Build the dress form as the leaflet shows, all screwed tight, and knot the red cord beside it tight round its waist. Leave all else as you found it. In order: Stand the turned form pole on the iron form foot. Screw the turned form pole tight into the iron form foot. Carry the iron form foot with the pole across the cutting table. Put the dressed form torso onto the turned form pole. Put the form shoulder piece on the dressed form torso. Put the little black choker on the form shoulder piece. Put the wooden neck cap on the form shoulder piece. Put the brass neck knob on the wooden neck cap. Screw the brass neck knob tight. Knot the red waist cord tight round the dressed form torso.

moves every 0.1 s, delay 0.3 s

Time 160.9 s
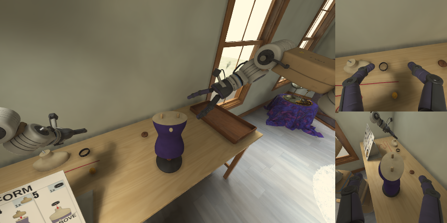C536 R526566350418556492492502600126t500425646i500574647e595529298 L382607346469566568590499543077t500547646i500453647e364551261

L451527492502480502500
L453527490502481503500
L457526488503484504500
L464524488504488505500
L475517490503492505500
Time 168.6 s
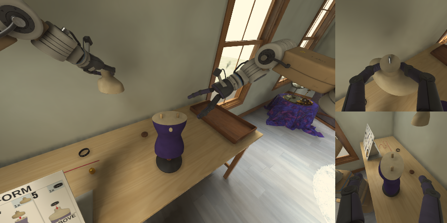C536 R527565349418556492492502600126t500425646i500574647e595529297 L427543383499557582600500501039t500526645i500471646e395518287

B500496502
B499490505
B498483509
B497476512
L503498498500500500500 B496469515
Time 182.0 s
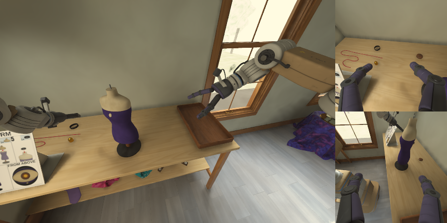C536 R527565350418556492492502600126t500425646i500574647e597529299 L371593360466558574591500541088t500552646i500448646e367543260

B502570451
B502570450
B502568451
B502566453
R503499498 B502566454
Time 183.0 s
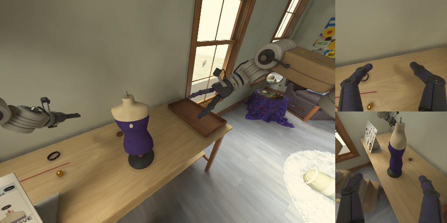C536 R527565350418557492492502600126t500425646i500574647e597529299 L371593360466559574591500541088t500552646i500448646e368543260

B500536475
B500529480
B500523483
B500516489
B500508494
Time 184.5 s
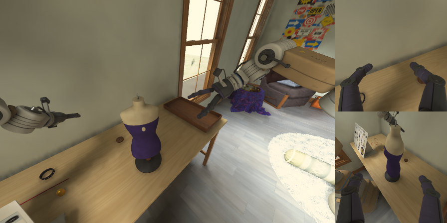C536 R527565350418557492492502600126t500425646i500574647e595529297 L371593360466558574591500541088t500552646i500448646e364543262

L487529482498482497500
L484535479498479497500
L484539477499478498500
L483541475499478499500
L483540475499480500500
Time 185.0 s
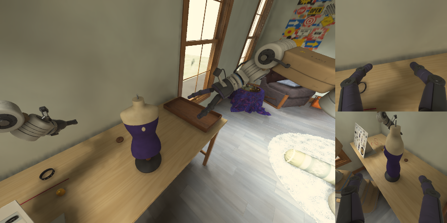C536 R527565350418557492492502600126t500425646i500574647e595529298 L366604354454562564580497560088t500552646i500448646e366545265

L483539473500481501500
L483539472500482501500
L484538471500484502500
L484538470500485504500
L486534470500487504500
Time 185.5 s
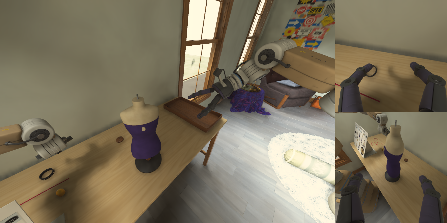C536 R527565350418557492492502600126t500425646i500574647e595529297 L355627340434563542551497586088t500552646i500448646e371554273

L488528473500490504500
L491521480500493503500
L495512487500496502500
L499504493
L501500497
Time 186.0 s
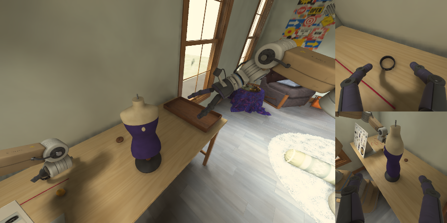C536 R527565350418557492492502600126t500425646i500574647e595529297 L347647324422558524529499596088t500552646i500448646e376566275

hold
hold
L498501500t500494500i500505500
L494505501
L490512502500499500500i500505500
L487516504i500505500
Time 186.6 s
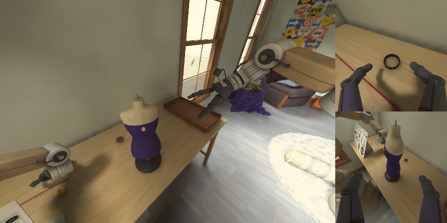C536 R527565350418556492492502600126t500425646i500574647e595529297 L346649322421557522527500596088t500552646i500448646e377569275

L485517504i500505500
L485516504t500499500i500505500
L490512503t500498500i500505500
L494507501t500497500i500505500
L497503500t500496500i500505500
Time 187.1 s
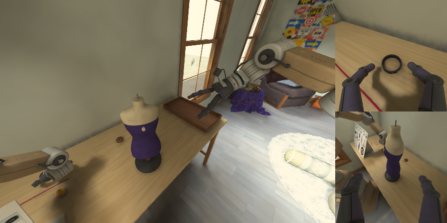C536 R527565350418556492492502600126t500425646i500574647e595529297 L339657324421557521526500597075t500546646i500455646e379572276

Lt500495500i500505500
Lt500495500i500505500
Lt500495500i500505500
Lt500495500i500505500
Lt500495500i500505500
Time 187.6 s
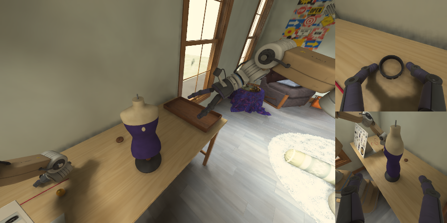C536 R527565350418556492492502600126t500425646i500574647e595529297 L335662325421557522526500597064t500542646i500462646e381574277

Lt500500501i500501500
Lt500496500i500507499
Lt500492499i500513498
Lt500488497i500517496
hold
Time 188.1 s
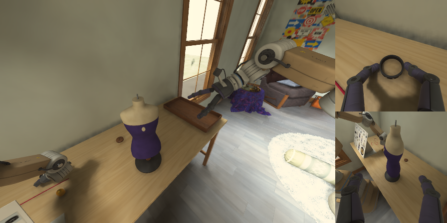C536 R527565350418556492492502600126t500425646i500574647e595529297 L335662325421557522526500596055t500538646i500466647e381574277

Lt500487497i500517496
L501495499
L501490499
L502481500500501500500t500488498
L503471501500502500500
L508463504500504500500
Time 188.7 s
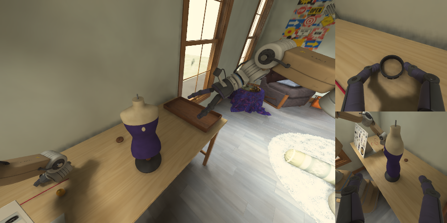C536 R527565350418556492492502600126t500425646i500574647e595529297 L336661325421557522526500596052t500536646i500468646e381574277

L516456508499508500500e489474497
L524454512500512500500
L531454516500516501500
L536455517500519501500
L540457518500520500500
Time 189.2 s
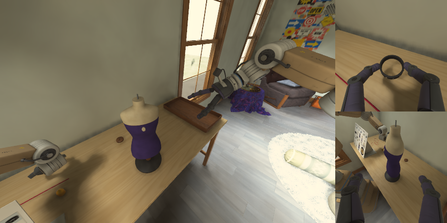C536 R527565350418556492492502600126t500425646i500574647e595529297 L341643329424558529536500593052t500536646i500468646e374563274

L542458517500521500500
L543460516500521501500
L544460514500521500500
L544460513500521500500
L544461512500521500500
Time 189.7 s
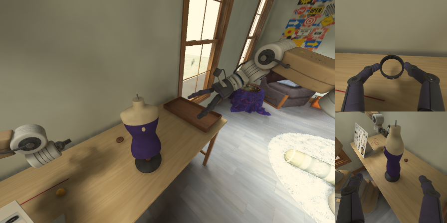C536 R527565350418556492492502600126t500425646i500574647e595529297 L361620339440558555567500574052t500536646i500468646e368552269

L545461510500521500500
L547459509500521500500
L546460507500521500500e501484500
L545461506500521500500e502482500
L545461505500520499500
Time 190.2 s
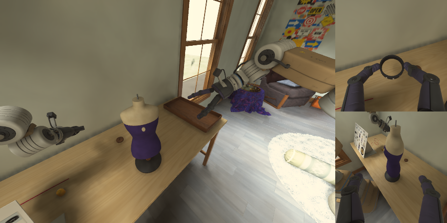C536 R527565350418556492492502600126t500425646i500574647e595529298 L386599347466558574591500541052t500536646i500468646e366544266

L546460503500520499500
L546460502500521500500
L546460501500521500500
L547460500500521499500
L547461499500520499500
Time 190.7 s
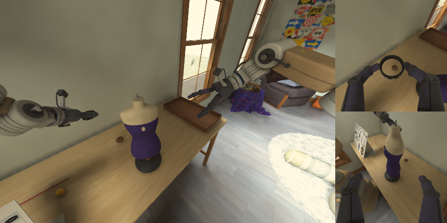C536 R527565350418556492492502600126t500425646i500574647e595528297 L412577350497558581600500504052t500536646i500468646e368534266

L547460498500520500500
L547462496500521500500e513483510
L548464495500521499500e514483510
L547468495500520499500
L548474495500520499500
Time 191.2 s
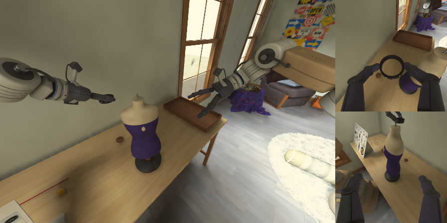C536 R527565350418556492492502600126t500425646i500574647e595529297 L438556351528558576594500465052t500536646i500468646e373526270

L544485495500519499500
L534498496501515499500
L522508497501510500500
L511515497
L503516497500501499500
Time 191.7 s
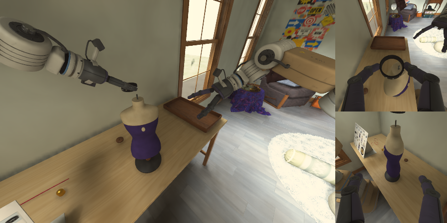C536 R527565350418556492492502600126t500425646i500574647e594529297 L464544348554558561575499434052t500536646i500468646e381519277

L500512498
L499507499
L500502499
hold
hold
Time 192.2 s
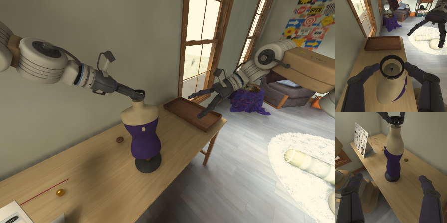C536 R527565350418556492492502600126t500425646i500574647e595529297 L469551348558558557570499429052t500536646i500468646e382523280

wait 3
L499499498
hold
L499499498
hold
L500499499
hold
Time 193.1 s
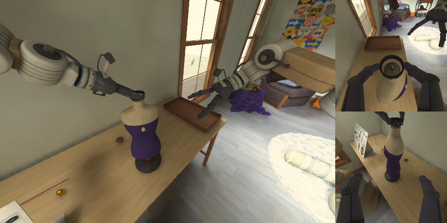C536 R527565350418556492492502600126t500425646i500574647e595529297 L468552348558558557570499429052t500536646i500468646e382524280

L500501498
L500503497
L500504498
L500505498
L500505498
L500504499
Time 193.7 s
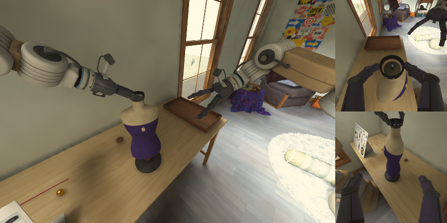C536 R527565350418556492492502600126t500425646i500574647e595529297 L468553347558557557570499429052t500536646i500468646e381524280

L500504499
L500504498
L500504498
L501505498
L501505499
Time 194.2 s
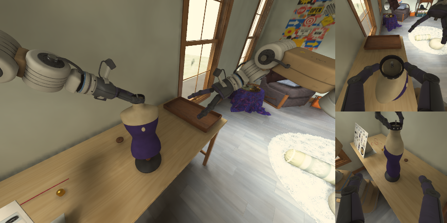C536 R527565350418556492492502600126t500425646i500574647e595529297 L468556347558558557570499429052t500536646i500468646e381526280

L500504499
L500504499
L500504498
L500504498
L500504499
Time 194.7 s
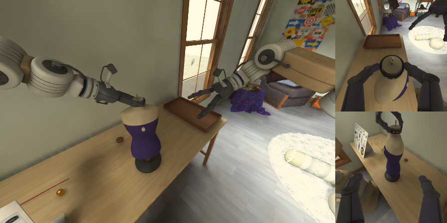C536 R527565350418556492492502600126t500425646i500574647e595529297 L468559347558558557570499429052t500536646i500468646e380528280

L500504499
L500503498
L500498499
L500498499
hold
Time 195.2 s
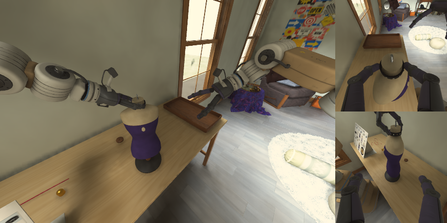C536 R527565350418556492492502600126t500425646i500574647e595529297 L468562347559557558570499429052t500536646i500468646e380530280

hold
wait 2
Lt500491499i500513498
L500499499501501501500t500497500i500505500
Lt500501500i500499500
L500499498500500500500t500503500i500497500
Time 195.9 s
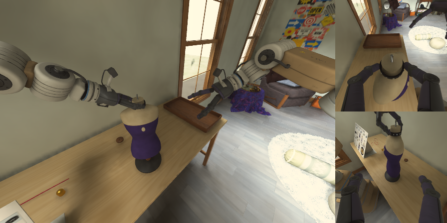C536 R527565350418556492492502600126t500425646i500574647e595529297 L468562347558557557570499429052t500536646i500468646e380529280

Lt500505500i500495500
Lt500513500i500485500
Lt500510500i500487500
Lt500506500i500491500
hold
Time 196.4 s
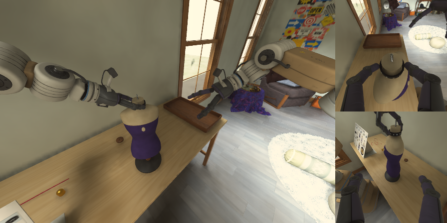C536 R527565350418556492492502600126t500425646i500574647e595529297 L468562347558558557570500429060t500540646i500464647e380529280

Lt500499500
Lt500501500i500498500
L498494496
L495489493
L491482489
L487476486499499500500
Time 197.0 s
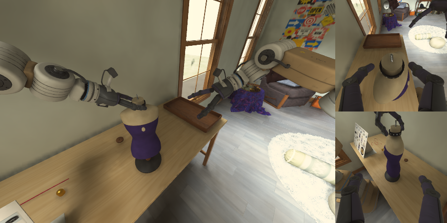C536 R527565350418556492492502600126t500425646i500574647e595529297 L468562347558558557570500429080t500549646i500452647e380529280

L481474487498497499500
L477479492497494498500
L471490503495489496500
L467503514494484495500
L468518522494482496500
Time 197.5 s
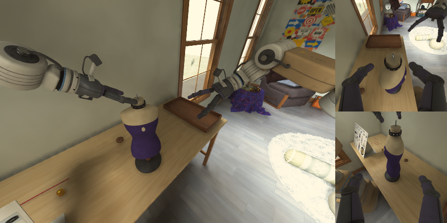C536 R527565350418556492492502600126t500425646i500574647e595529298 L460551342557558558572498431082t500550646i500451647e376525275

L469527527494482497500
L472535528495483499500
L477538527497485501500
L482541525499488503500
L484545523500490505500e507515513
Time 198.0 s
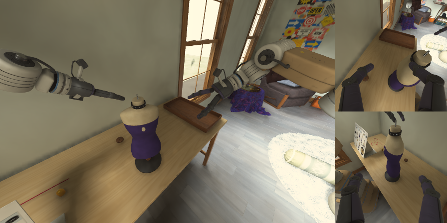C536 R527565350418556492492502600126t500425646i500574647e595529298 L442559353543561567589485456082t500550646i500451647e373529272

L486547521501491506500e508515513
L487549520501490506500
L489549517501490506500
L489552515501489505500
L489551512501489504500
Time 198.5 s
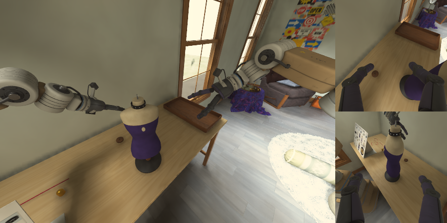C536 R527565350418556492492502600126t500425646i500574647e595529297 L432584367524565572597491476082t500550646i500451647e375537277

L489551509501488503500
L489552507502487502500
L488553505502487501500
L488553502503487501500
L488552500505488501500
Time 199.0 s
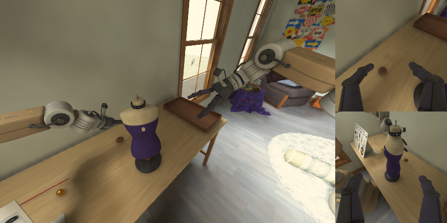C536 R527565349418556492492502600126t500425646i500574647e595529297 L424613375502566575600499498082t500550646i500451647e381549284

L488550499506489502500
L489544498506491502500
L493531497504494501500
L496519497503497501500
L499509498
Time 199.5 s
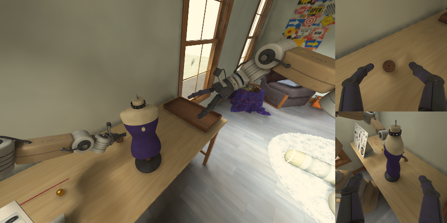C536 R527565349418556492492502600126t500425646i500574647e595529297 L416642376483561578598500521082t500550646i500451647e389566287

L501501499501499500500
hold
hold
L500503501t500494500i500505500
L499507505
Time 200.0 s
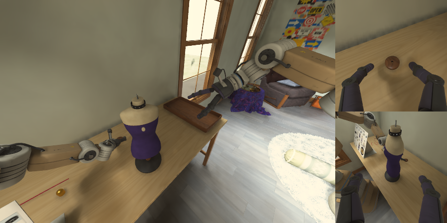C536 R527565349418556492492502600126t500425646i500574647e595529297 L414650376479557579597500526082t500550646i500451647e393573287

L498513510500501500500t500495500
L498517514i500505500
L498519514t500499500i500505500
L498517512t500497500i500505500
L498512509t500495500i500505500
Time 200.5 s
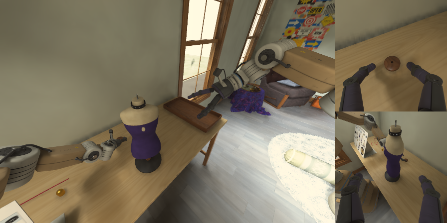C536 R527565349418556492492502600126t500425646i500574647e595529297 L413655380479558579597500525072t500544646i500456647e396575288

L499506505i500505500
L500502501t500495500i500505500
Lt500495500i500505500
hold
Lt500495500i500505500
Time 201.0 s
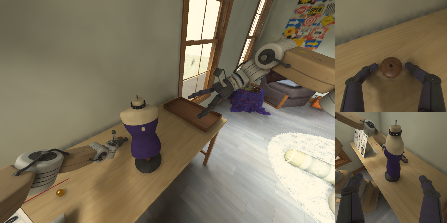C536 R527565349418556492492502600126t500425646i500574647e595529297 L412662386479557579597500525062t500540646i500462647e408583290

Lt500495500i500505500
Lt500495500i500505500
Lt500495500i500505500
Lt500495500i500505500
Lt500495500i500505500
Lt500494500i500506500
Lt500494500
Lt500498499i500502499
Lt500495498i500508498
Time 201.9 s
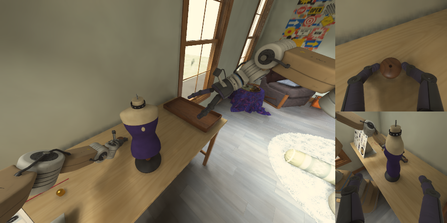C536 R527565350418556492492502600126t500425646i500574647e594529298 L412662386479557580597500525047t500531647i500467647e409583290

Lt500492498i500513497
Lt500490498i500515497
hold
Lt500490498
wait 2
L499495497
L499488497
L501476499500501500500
L502466499500502500500
L506457500500503500500
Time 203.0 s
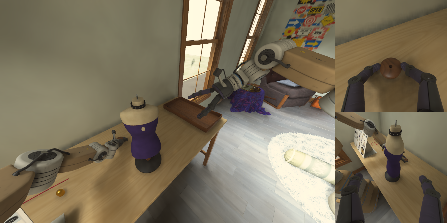C536 R527565349418556492492502600126t500425646i500574647e595529297 L412661386479557579597500525045t500529646i500468646e408583290

L509450500500506500500
L514445500500509500500
L517445500499511500500
L519443499500512499500
L520442497500513499500
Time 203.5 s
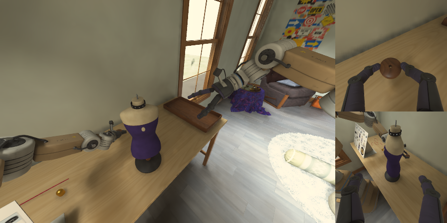C536 R527565349418556492492502600126t500425646i500574647e595529297 L415640386485557581598500518045t500529646i500468646e396569291

L521445495500514500500
L521444493500515500500
L521444491500514500500
L521445489500514500500
L522446488499514500500
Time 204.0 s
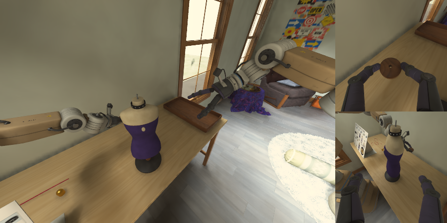C536 R527565349418556492492502600126t500425646i500574647e595529297 L427610385505557582600500494045t500529646i500468646e386552288

L521446486499513500500
L522446484500512500500
L522447482500512500500
L522448480500512500500
L522449477500511499500e504472494
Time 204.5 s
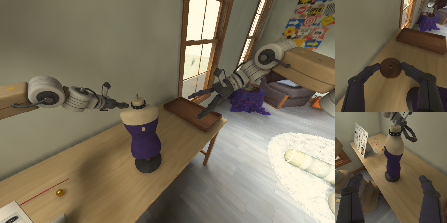C536 R527565349418556492492502600126t500425646i500574647e595529297 L439581379525557578595500469045t500529646i500468646e382537284

L523451475499511499500e505474494
L525455472499512500500
L527459468500512500500
L528467466500512500500
L528479466500513500500
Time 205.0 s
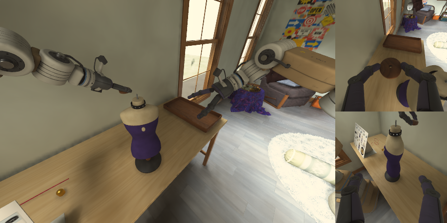C536 R527565349418556492492502600126t500425646i500574647e595529297 L451554367542557571586499449045t500529646i500468646e382523280

L525490469500512500500
L519501476500509500500
L512509485500506500500
L505510492
L502508497
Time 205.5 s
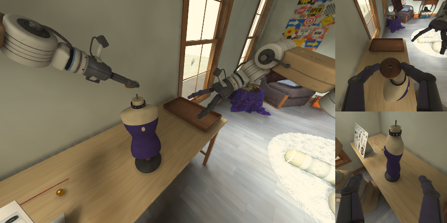C536 R527565350418556492492502600126t500425646i500574647e595529297 L466542350556557560573500431045t500529646i500468646e383516278

hold
hold
L500499498
hold
hold
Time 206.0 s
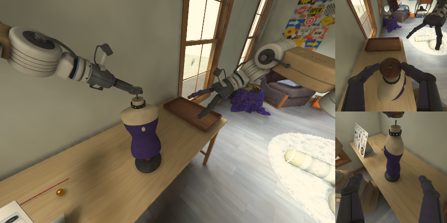C536 R527565350418556492492502600126t500425646i500574647e595529297 L469547347558557558570500429045t500529646i500468646e382519278

L501500500
L502502500
L502503499
L501504499
L500504499
L500504498
L500504498
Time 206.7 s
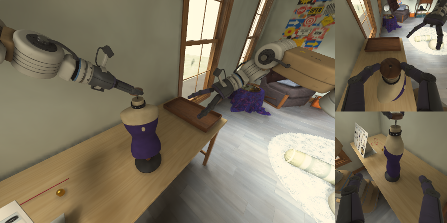C536 R527565350418556492492502600126t500425646i500574647e595529297 L469548347558557558570500429045t500529646i500468646e383519278

L500505499
L500505499
L500504498
L500503498
L500504499
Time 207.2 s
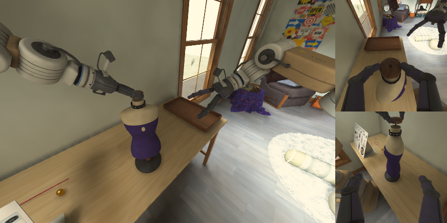C536 R527565350418556492492502600126t500425646i500574647e595529297 L469551347558557558570500429045t500529646i500468646e382521279

L501505499
L501504498
L500504498
L500503498
L500499499500500500500
